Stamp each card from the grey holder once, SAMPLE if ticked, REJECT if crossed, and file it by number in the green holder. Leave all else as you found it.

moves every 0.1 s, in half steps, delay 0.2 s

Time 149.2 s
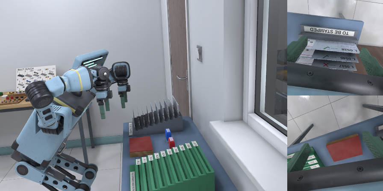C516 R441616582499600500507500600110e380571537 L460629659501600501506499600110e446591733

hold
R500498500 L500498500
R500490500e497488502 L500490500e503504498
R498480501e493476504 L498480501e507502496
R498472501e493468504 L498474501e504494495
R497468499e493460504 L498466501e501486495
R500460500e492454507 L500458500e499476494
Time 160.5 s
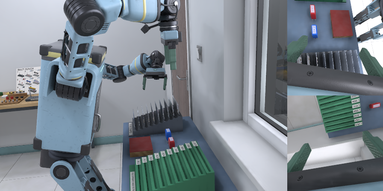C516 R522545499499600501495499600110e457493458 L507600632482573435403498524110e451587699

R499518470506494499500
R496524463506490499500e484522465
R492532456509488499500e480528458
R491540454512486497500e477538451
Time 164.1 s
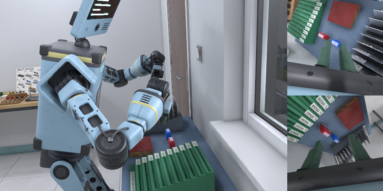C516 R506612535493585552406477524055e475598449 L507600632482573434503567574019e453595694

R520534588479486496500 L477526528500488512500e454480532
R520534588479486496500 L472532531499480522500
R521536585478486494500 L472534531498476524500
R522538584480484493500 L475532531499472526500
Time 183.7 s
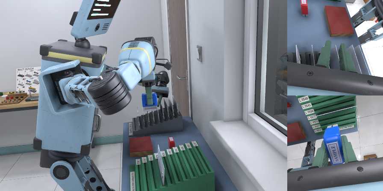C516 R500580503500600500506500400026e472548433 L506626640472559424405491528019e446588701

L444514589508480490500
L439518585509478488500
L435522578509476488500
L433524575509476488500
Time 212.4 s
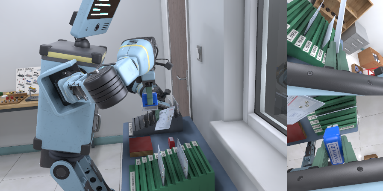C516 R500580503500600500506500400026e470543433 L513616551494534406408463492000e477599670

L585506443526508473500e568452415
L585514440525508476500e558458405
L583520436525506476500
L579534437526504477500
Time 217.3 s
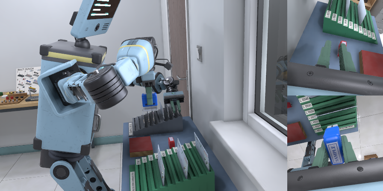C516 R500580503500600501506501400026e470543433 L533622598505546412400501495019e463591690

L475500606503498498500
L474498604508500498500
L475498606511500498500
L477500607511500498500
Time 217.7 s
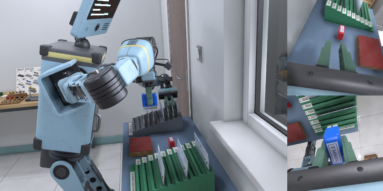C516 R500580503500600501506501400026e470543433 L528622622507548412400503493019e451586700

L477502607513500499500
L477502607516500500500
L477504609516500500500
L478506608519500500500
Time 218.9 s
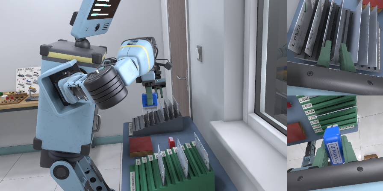C516 R500580503500600500506500400026e470543433 L517627678508570429400506495019e437573708

L499524498
L499548498501500502500
L499558498
L500556500
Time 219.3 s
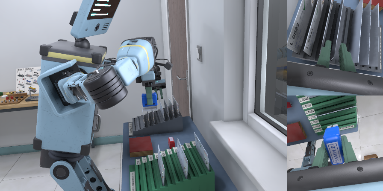C516 R500580503500600500506500400026e470543433 L517632677507570429400505495019e438575707

L500548500
L500536500
L500520500
hold
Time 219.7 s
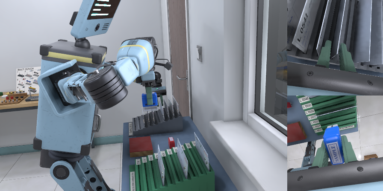C516 R500580503500600500506500400026e470543433 L517642677507570429400505495019e440579706

hold
L500498500500500500482
hold
hold
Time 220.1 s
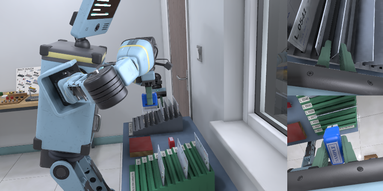C516 R500580503500600500506500400026e470543433 L517643677507570429400505495012e440580705

hold
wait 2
L500494500
L498478501
L497460499
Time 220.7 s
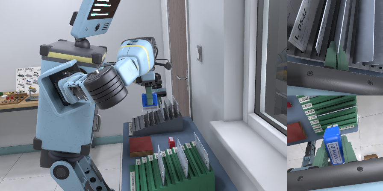C516 R500580503500600500506500400026e470543433 L517643677507570429400505495000e440579706

L496448498
L496444493
L496442474499498505500
L492446451499494510500
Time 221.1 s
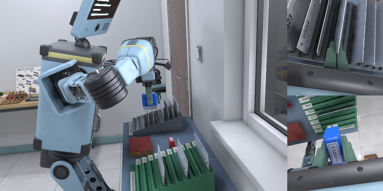C516 R500580503500600500506500400026e470543433 L516632677507570429400505495000e437575708

L486452427498492515500
L482458408495492519500
L480466400494490522500
L479474398493488523500
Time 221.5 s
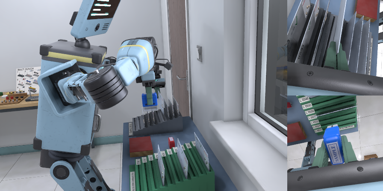C516 R500580503500600500506500400026e470543433 L513621661503570428401494489000e435571709

L475480396489488525500
L472486395488488526500e518508494
L471490396486488527500e519510493
L471494396484486528500
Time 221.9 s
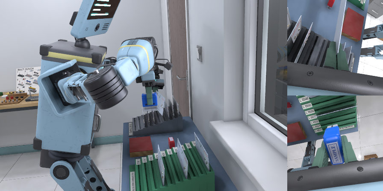C516 R500580503500600500506500400026e470543433 L508617639497565424405474482000e438572708

L468500400481484527500
L468506407480484528500
L467510417479482527500
L468512423479482524500
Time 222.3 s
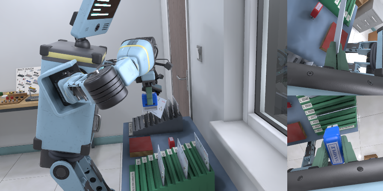C516 R500580503500600500506500400026e470543433 L501617616493553416416452477000e441577706

L468514431478482522500
L468516438478480522500
L467520445480478521500
R499502503 L468522450477478521500
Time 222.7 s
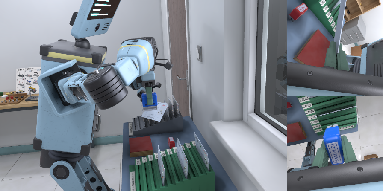C516 R500580503500600500506500400026e470543433 L494620601497538408430433475000e440583704

R497512518 L467522457478478518500
R492524537498498501500 L468524461478478518500
R492540556498496501500 L469526467478476518500
R492554568500496500500e552502541 L467526473481476518500
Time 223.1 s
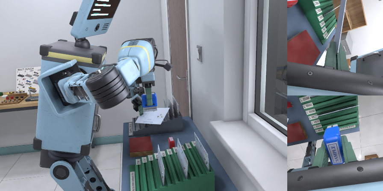C516 R499582507500600500506500400026e474543435 L486625590509522403446420476000e435591702

R490564573500496500500e558504550 L465526477481476518500
R492568572500494500500 L466528478480474517500
R491572571502492499500 L465530481480474517500
R490572569502494499500 L466532486481474516500
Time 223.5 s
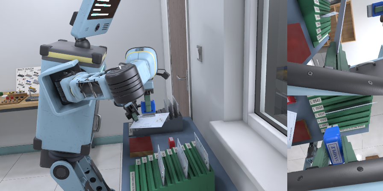C516 R497596522500600499510499401026e487545446 L479631585525510404462410481000e423602698

R488572570503494498500 L464532491483472515500
R485572569503494498500 L464534494484470516500
R483570569 L463534496484470516500
R481568570503498498500e538536575 L461534498484472516500
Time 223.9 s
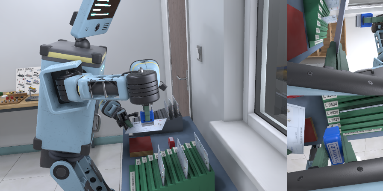C516 R494613538501600500515500401026e498553460 L472638583545501411477404487000e400612688

R478566572 L461538500484472516500
R473564572501500497500 L463540504486470515500
R471562576501502497500 L463544504487470517500
R471558576502504499500 L467546503489474513500
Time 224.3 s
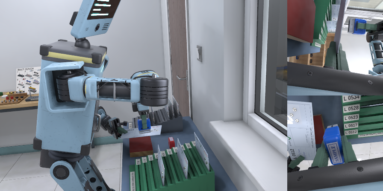C516 R489628554502600502516501401026e506562478 L464646583564498423491401495000e376614672

R470554578500506500500 L477548504493482509500
R470552578500506500500 L488546503497490507500
R472550575499508503500 L494538501498496504500
R474546569498508504500 L497528499
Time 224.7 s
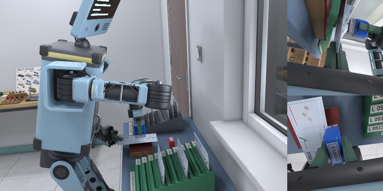C516 R482640571503600501512501401026e508573499 L459656584574500433500400500000e365613659

R481538551499506503500 L500516500
R491528531498504501500
R497514514
R499504503
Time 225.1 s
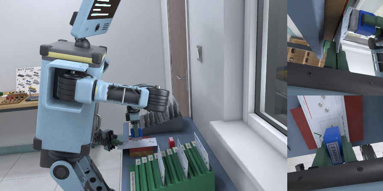C516 R478649583501600500507499400026e506580512 L458660584575499434500400501000e366615657

hold
hold
hold
hold
R500516504
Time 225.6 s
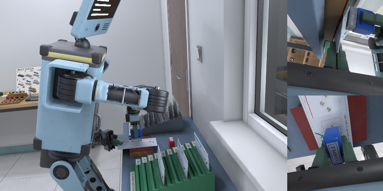C516 R478649583501600499507499400026e506580512 L459660584575499434500400501000e366615657

R500532507501502502500
R499536505
R499534503
R500532500
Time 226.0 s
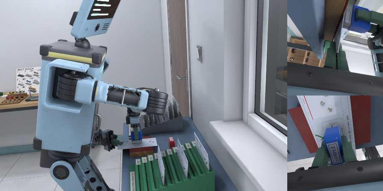C516 R478655584500600500506500400026e505584513 L458660584575499433500400501000e366615657

R500532500
R502522499
hold
hold
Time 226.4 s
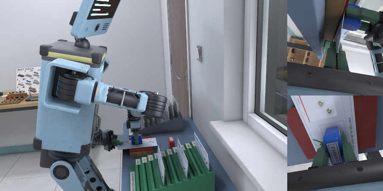C516 R478659584500600500506500400026e504586513 L458660584575499433500400501000e366615657

R500490500
R501468497
R501456495502500499500e512468493
R505452485502498496500e513464483 L500498500
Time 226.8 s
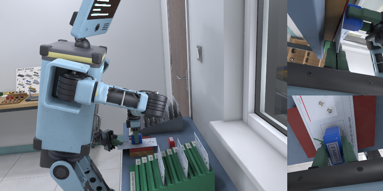C516 R478656584500600500506500400026e504584513 L458660584575499434500400501000e366615657

R514448461504494495500 L499486498
R523448437506492494500 L498474497501502497500
R528448423506490494500 L491472489503510489500
R531446419504490495500 L484476481503516482500e518502526
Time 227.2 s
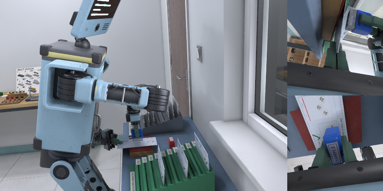C516 R481645576504600503510503401026e507576503 L458657584574499433499400501000e365614658

R532442420501492497500 L482480478505520476500
R531440423500494500500 L480480475507522473500
R531438423498494501500 L479480473509524472500
R528436425 L480482470509524472500
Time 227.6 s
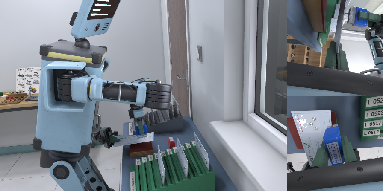C516 R488632558506600506516505401026e507565481 L454652579563490423482402498000e370615663

R526432426498498504500 L483484471509524472500
R524430427496500505500 L485484471510524471500
R521428429496504505500 L487484470510524471500
R516428430496504505500 L489486469511522472500
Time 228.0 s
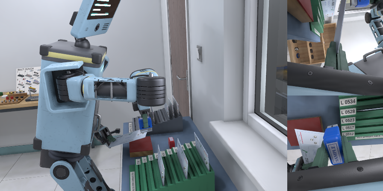C516 R494617542503600504518504402026e499555462 L450649572545484412460408496000e378618668

R512424430498506504500e449458435 L490486468514522473500
R510424431497508502500e448458440 L492486467514522473500
R509426429497508502500 L498486469513522471500
R508428428497508502500 L499486468516520472500
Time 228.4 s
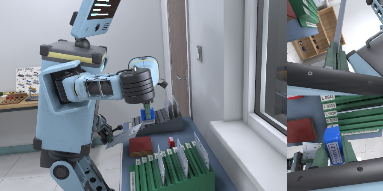C516 R497600526501600502513502401026e488546448 L448645565526486405441420495000e388621672

R509430425497508502500 L501488467517520474500
R507436426498508501500 L506490466517520474500
R509450434 L510490466519518473500
R509466445 L512490462520518472500
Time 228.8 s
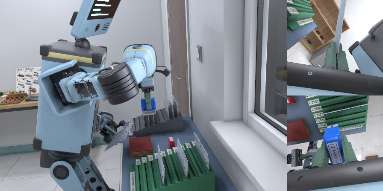C516 R498585510500600501507501400026e475543436 L448643558509494401424435497000e403624675

R505482469498502501500 L517490462521516473500
R504494491 L521490462521516473500
L525492464521514476500
L528494465522512478500
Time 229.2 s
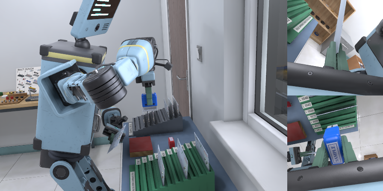C516 R500580502499600500506500400026e470543433 L451641549497510401412453498000e427625676

L530496461523510477500
L535498458525510476500
L543500456528508476500
L551502456531506477500
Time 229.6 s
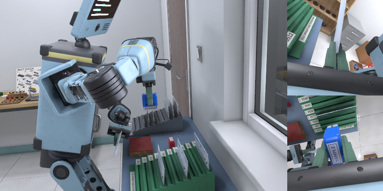C516 R500580502499600500506500400026e470543433 L458640541491528404405469499000e441627668

R500500500 L555504456531502477500
L556504453531502477500
L557508452532500479500
L557512455531498482500
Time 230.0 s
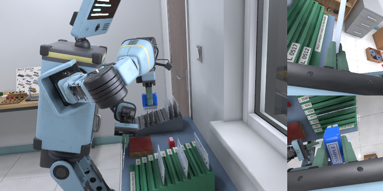C516 R500580503499600500506500400026e470543433 L470640530496551414401487497000e452630651

L548516464524498486500
L534518475517498490500
L518512487510500494500
L507504496
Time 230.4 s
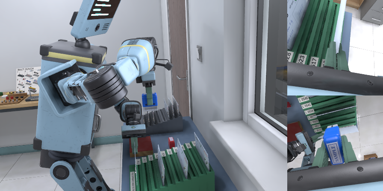C516 R500580502499600500506500400026e470543433 L480644522503566425400499495000e462628637

hold
hold
hold
hold
L499504498499498498500
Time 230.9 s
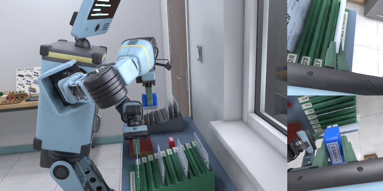C516 R500580503499600500506500400026e470543433 L481644522504567426400500495000e463627636

L501512497
L499518498
L499518503
L500514504
L500510504502500499500
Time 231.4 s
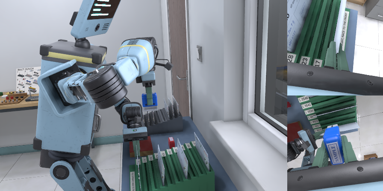C516 R500580502499600500506500400026e470543433 L481647521505567426400501494000e461628636

L498510501504500500500
L499514498505500501500
L501516495505500501500
L500516496504500500500
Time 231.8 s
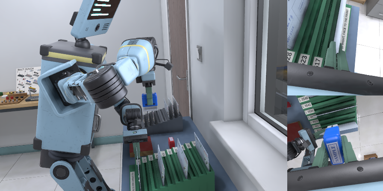C516 R500580503499600500506500400026e470543433 L481650522505568427400501494000e461628636

L501514497
L500512500
hold
hold
